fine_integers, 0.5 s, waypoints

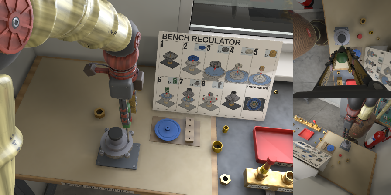R 441 -96 259, 1 -1 -100, 100 -6 1, 31. Camera -37 -179 950, 61 4 -79, 7 -100 1
44073,-9557,25852,22805,21449,-37,3110

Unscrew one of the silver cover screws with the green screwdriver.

44148,-9388,25958,22903,21543,98,2102
